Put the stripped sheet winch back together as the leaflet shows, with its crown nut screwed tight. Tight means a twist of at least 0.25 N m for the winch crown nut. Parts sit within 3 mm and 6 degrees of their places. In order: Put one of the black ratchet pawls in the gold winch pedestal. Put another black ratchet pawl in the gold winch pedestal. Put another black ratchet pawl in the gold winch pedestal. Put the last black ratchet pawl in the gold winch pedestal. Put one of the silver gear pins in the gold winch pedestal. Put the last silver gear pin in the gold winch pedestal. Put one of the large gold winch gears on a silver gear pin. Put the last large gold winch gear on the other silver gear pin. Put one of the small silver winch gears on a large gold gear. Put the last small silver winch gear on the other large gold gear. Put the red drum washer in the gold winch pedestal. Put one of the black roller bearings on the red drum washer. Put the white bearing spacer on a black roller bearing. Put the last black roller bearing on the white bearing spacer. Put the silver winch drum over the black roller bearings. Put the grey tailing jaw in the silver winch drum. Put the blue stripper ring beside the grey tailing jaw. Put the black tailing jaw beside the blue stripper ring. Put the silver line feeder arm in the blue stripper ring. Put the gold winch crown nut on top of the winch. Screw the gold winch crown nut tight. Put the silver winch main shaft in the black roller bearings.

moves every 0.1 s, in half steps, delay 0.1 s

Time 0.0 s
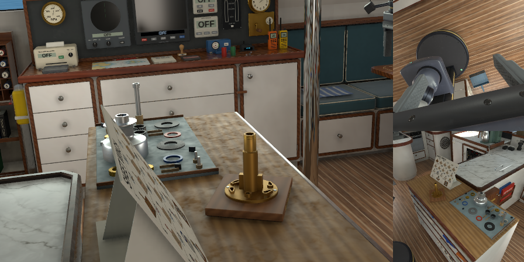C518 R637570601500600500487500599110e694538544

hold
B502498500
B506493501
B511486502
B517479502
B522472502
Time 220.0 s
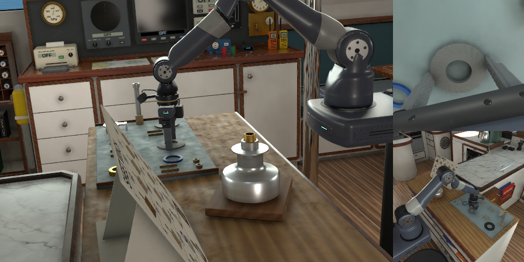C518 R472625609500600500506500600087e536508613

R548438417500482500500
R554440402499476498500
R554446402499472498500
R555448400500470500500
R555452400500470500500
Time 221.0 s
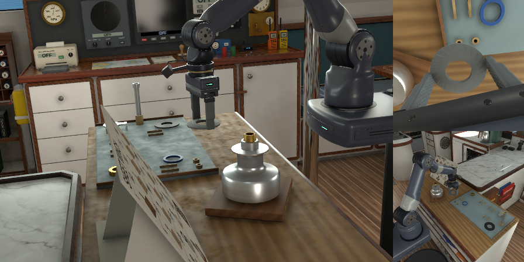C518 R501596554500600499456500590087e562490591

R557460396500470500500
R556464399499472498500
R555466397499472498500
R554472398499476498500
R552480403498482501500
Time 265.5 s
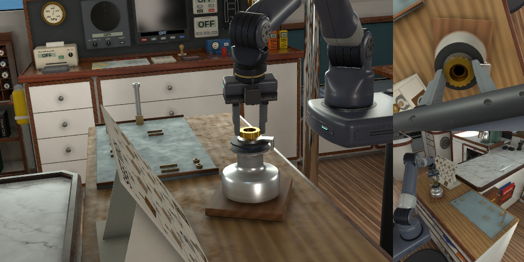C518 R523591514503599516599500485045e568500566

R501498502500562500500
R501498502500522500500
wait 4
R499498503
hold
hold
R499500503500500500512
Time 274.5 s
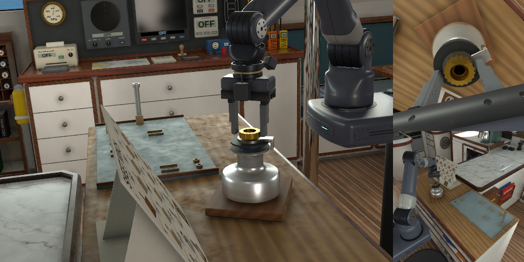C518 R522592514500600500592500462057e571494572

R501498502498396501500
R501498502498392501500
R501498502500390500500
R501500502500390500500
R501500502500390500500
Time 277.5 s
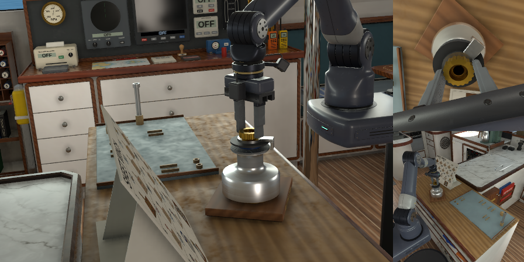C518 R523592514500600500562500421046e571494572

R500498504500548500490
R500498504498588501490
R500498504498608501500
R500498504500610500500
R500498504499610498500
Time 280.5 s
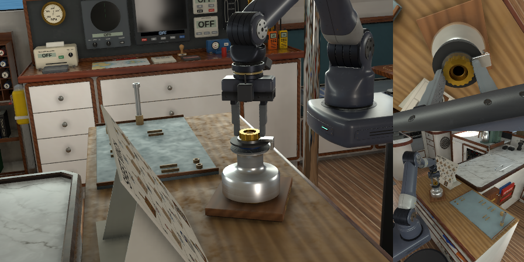C518 R522592514500600499590500457046e571494572

hold
R500498504500500500500
R500498504500500500511
hold
R501498502
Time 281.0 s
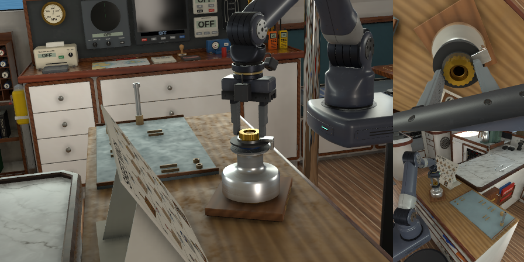C518 R522592514500600500589500455057e571494572

hold
R501498502500492500500
R501498502500456500500
R501498502500420500500
R501498502500402500500
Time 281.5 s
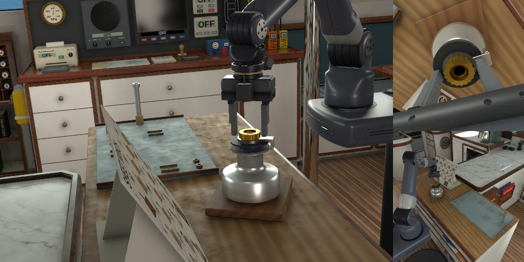C518 R522592514500600500600500495057e570494572

R501498502500400500500
R502498504500398500500
R502498504500400500500
R501498502500400500500
R501498502500400500500
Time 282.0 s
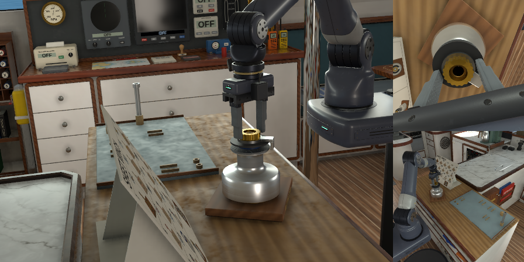C518 R522592514499600500561500579057e571494572

R501498502499400498500
R501498502499400498500
R501500502500400500500
R502500504500398500500
R502498504500398500500
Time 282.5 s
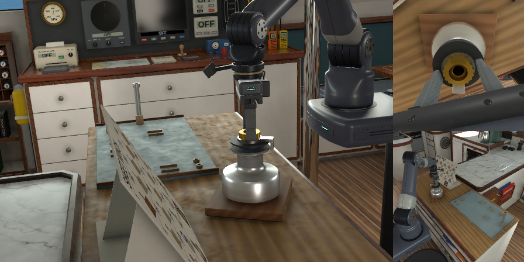C518 R522592514500600500470500595057e570494572

R501498502498398501500
R501498502498400501500
R501498502500406500460
R501498502500442500460
R501498502500480500460
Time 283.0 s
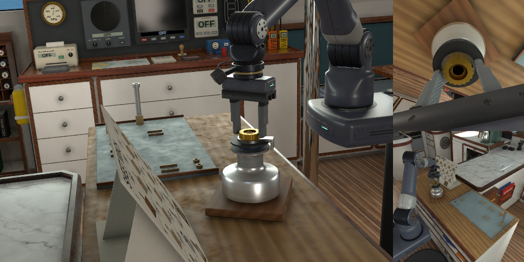C518 R522592513500600499413500550046e571494572

R500498504500498500460
R500498504500500500490
R500498504500500500490
R500498504500500500490
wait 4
R500498504500548500500
R500498504500594500500
R500498504500612500500
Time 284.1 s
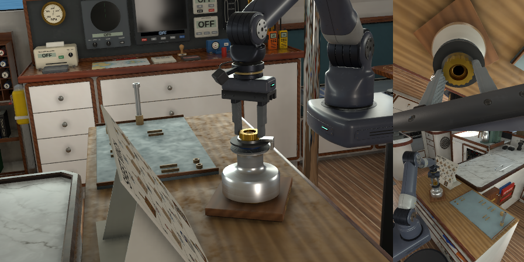C518 R522592513500600499435501576046e571494572

R500498504500612500500
R500498504500614500500
R500498504500612500500
R500498504500614500500
R500498504500612500500
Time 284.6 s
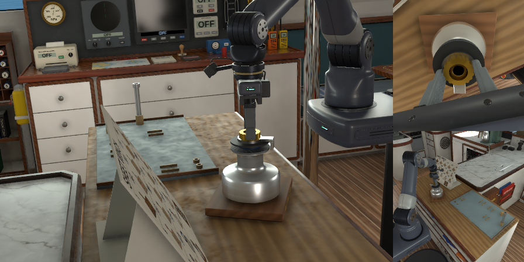C518 R522592513500600499524501597046e571494572

R500498504500612500500
R500498504500614500500
R502498504500614500500
R502498504500604500500
R502498504500568500500
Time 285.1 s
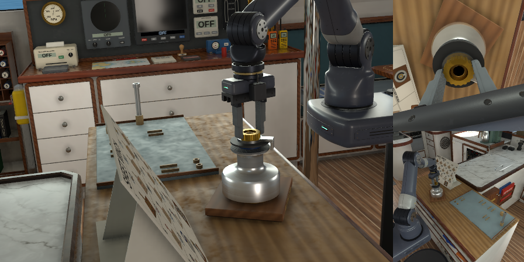C518 R522592514500600500596500529046e571494572

R501498502498526501490
R501498502500508500490
R501498502500502500490
hold
hold
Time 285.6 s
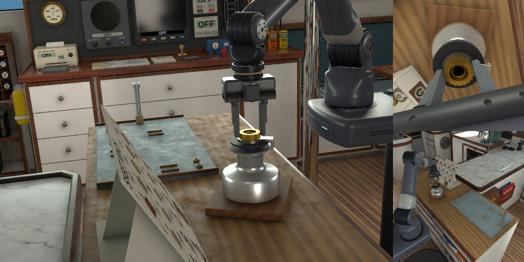C518 R522592514500600500600500509046e571494572

R501498502500500500510
hold
hold
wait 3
R501500502498500501460
R501498502498500501460
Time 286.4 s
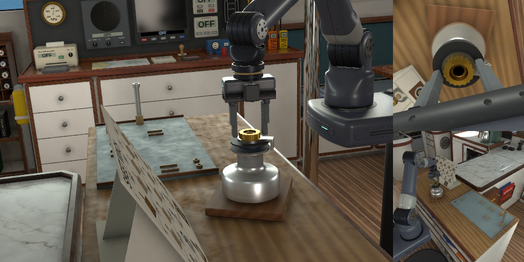C518 R522592514500600499600500509054e571494572

R502498504500500500460
R501498502500500500460
R501498502500500500490
R501498502500500500490
R501498502500508500490
R501498502500520500500
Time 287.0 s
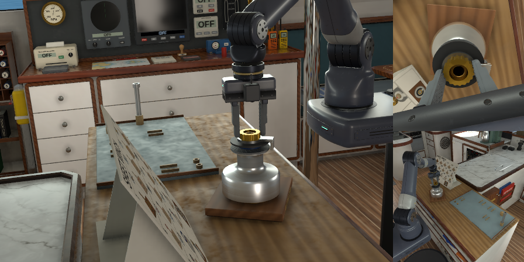C518 R522592514500600499600500507047e571494572

R502498504500528500500
R500498504500530500500
R502498504500524500500
R501498502
hold
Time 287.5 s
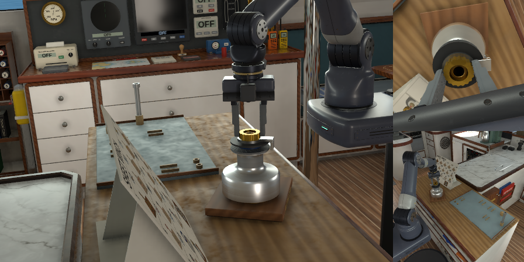C518 R522592514500600500599500486045e571494572

hold
R501498502500500500512
hold
hold
hold
hold
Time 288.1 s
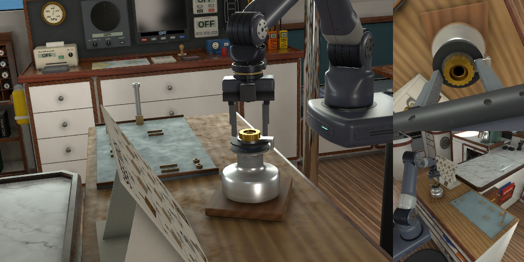C518 R522592514500600500599500486057e571494572

hold
R498464508
R491434521
R475432555498504501500
R458446587496510500500
R451462602496516500500
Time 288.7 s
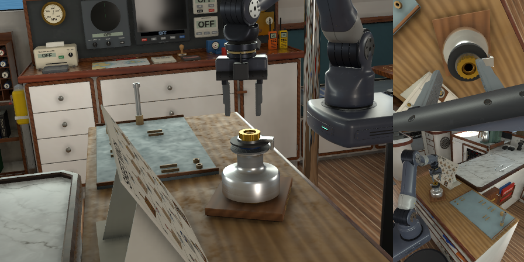C518 R517579524499600498599500483057e572488582

R447472607494522501497
R447480608494526501500
R447486607495526503495
R446488609495528503500
R446490609493528504500
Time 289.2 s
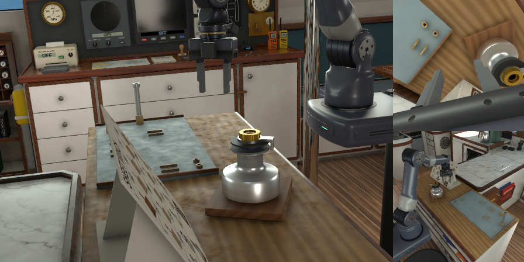C518 R501574554497600492592500460052e571483597

R446492609494526506500
R447494607496526505495
R446496609496528505500
R445498608494528506500
R445498608494528506500
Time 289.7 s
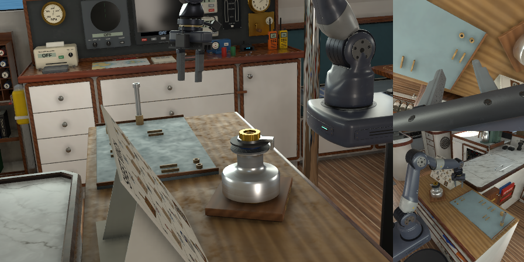C518 R486573584490599487578500437047e568482609

R443498609496528505495
R443500609497526506500
R445502608495526507500
R447504608495528507500
R446504609497528506495
